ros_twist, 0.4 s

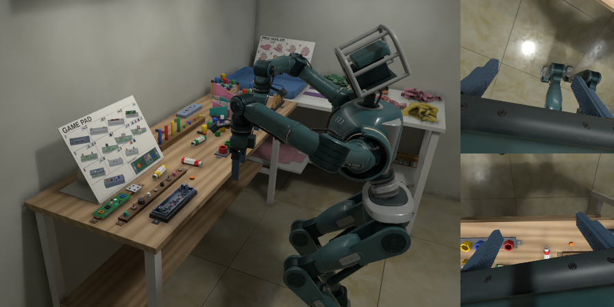R 415 -24 244, 0 0 -100, 0 100 0, 110. L 422 338 226, 0 0 -100, 0 -100 0, 110. Base. Camera 233 1465 838, 17 -88 -44, -98 -21 5

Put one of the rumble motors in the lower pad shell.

right_twist: {linear: {x: 0.000, y: 0.000, z: 0.000}, angular: {x: 0.00, y: 0.00, z: 0.00}}
right_gripper: {position: 0.110}
left_twist: {linear: {x: 0.000, y: 0.000, z: 0.000}, angular: {x: 0.00, y: 0.00, z: 0.00}}
left_gripper: {position: 0.110}
cmd_vel: {linear: {x: 0.207, y: -0.020}, angular: {z: 0.369}}
